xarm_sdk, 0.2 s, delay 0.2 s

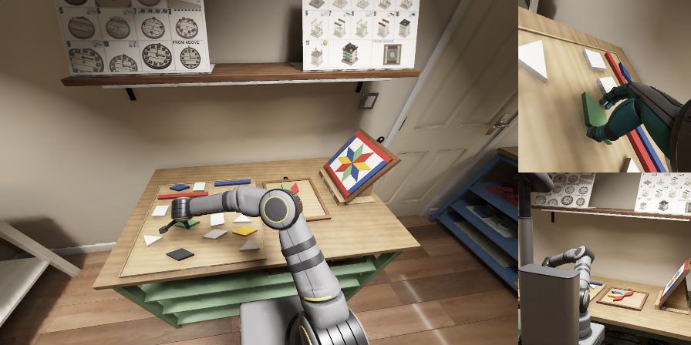R 478 396 32, 0 0 -100, 90 43 0, 45, tips 13 10 105, 20 68 105, 5 68 105. Base. Camera 24 149 645, 76 -10 -64, -12 -99 0
arm.set_servo_cartesian([478.0, 395.6, 31.5, 179.7, 0.0, 115.2])
arm.set_gripper_position(477)
arm.move_thumb(12.7, 10.2, 104.5)
arm.move_index(20.3, 68.0, 105.2)
arm.move_middle(5.3, 68.1, 105.4)
base.move(0.0, 0.0, 0.0)

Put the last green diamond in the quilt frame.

arm.set_servo_cartesian([477.8, 395.6, 23.6, 179.7, 0.0, 115.2])
arm.set_gripper_position(375)
arm.move_thumb(12.7, 16.7, 104.1)
arm.move_index(20.3, 62.9, 105.2)
arm.move_middle(5.4, 63.0, 105.4)
base.move(0.1, -0.1, 0.0)
